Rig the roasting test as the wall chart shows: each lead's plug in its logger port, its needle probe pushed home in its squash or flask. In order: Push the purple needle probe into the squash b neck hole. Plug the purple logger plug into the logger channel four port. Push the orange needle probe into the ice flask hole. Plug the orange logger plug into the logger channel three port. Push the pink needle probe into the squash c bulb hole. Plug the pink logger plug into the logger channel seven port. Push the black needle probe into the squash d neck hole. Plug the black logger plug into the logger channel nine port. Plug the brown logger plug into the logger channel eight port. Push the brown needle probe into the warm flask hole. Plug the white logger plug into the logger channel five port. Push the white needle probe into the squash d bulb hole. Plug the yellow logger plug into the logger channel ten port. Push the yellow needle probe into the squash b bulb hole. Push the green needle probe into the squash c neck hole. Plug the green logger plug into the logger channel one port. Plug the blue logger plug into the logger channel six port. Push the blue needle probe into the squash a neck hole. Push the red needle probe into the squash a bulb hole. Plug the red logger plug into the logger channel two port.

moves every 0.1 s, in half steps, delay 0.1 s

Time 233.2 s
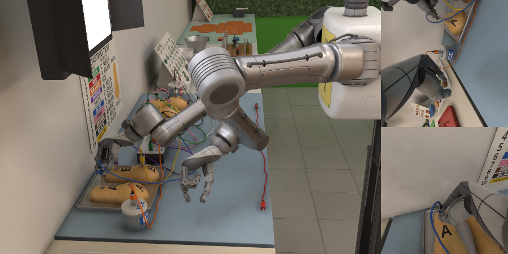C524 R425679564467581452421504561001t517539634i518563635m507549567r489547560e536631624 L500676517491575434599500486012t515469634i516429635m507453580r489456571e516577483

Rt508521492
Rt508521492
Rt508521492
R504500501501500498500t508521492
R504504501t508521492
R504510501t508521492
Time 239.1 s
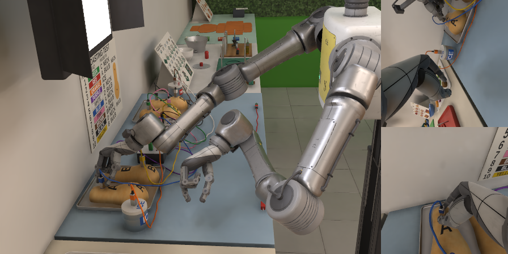C524 R426686564467582452421504561012t515531634i516571636m507547580r489544571e534628623 L500676517492575435599499487012t515469634i516429635m507453580r489456571e558652466

Le564578562
Le563572571
R506490507 L506500502e550554561
R508474512 L507500503e526526533
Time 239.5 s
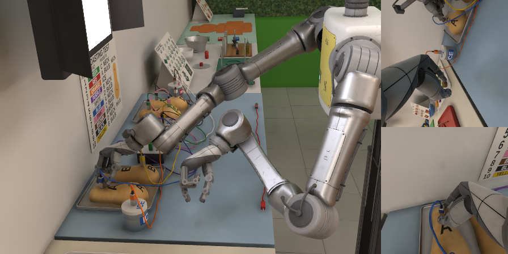C524 R426686564467582452421504561012t515531634i516571636m507547580r489544571e534628624 L500676517492575435599499487012t515469634i516429635m507453580r489456571e574670482

R513454518 L507498505
R519434524 L508498507497500501500
R532430533503498499500 L512498509497500501500
R551436540506496496500e492480585 L515498510497500501500e510510514
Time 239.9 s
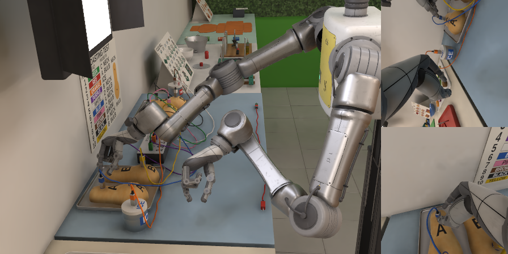C524 R430674569467582453421504561012t515531634i516571636m507547580r489544571e532626638 L501676518491574434599500487012t515469634i516429635m507453580r489456571e575672483

R571452544513494494500e496482586 L519498511497500501500e515514523
R587468547518494492500e503486582 L523500513496500500500e517516523
R597480549521492491500e508490576 L527500514e520518527
R600482548521492489500e510488570 L529500515496500500500e528522534
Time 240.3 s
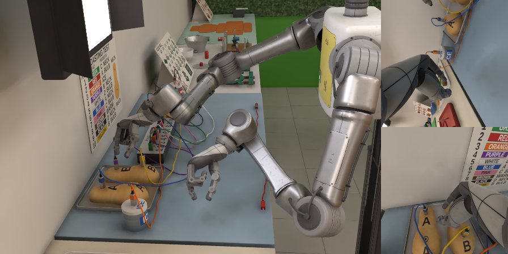C524 R444667577471587460419501559012t515531634i516571636m507547580r489544571e532624652 L505676520490573432599500486012t515469634i516429635m507453580r489456571e578674486

R600482548523492489500e510486564 L530500516e534524540
R599482550523492489500e511484557 L532500516496500500500e535522543
R601484550524492488500e510482553 L532500516496500500500e537520544
R601484549524494488500e510482547 L532500516496500500500e539520544
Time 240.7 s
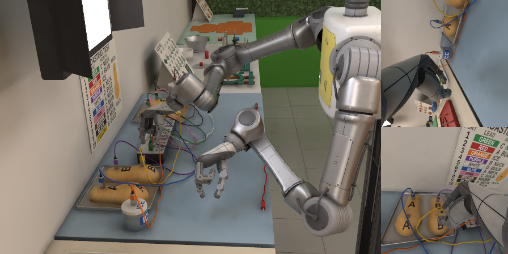C524 R465664588478594473416497555012t515531634i516571636m507547580r489544571e535621666 L511676523490571431599500486012t515469634i516429635m507453580r489456571e586679494

R600484548523494489500e512484543 L532500516496500500500e540518543
R599486550523492489500e512484541 L532502516496500500500e542516543
R594490556524492488500e514482544 L530500516496500500500e535510537
R586496566524492488500e517482545 L532502516496500500500
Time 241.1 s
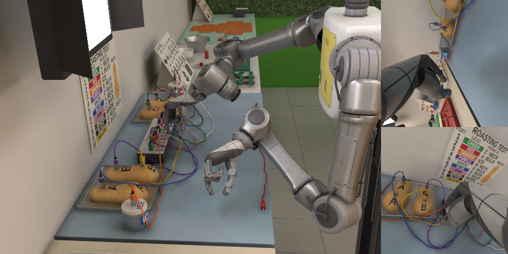C524 R486661598485598487414493550012t515531634i516571636m507547580r489544571e538618677 L517677526490570429599500486012t515469634i516429635m507453580r489456571e595683502

R576502575524494488500e523482553 L532502516496500500500
R565510584523494489500 L531502514496500500500
R555516593523494489500 L531502514496500500500
R547522598523494489500e541480567 L532504516496498500500
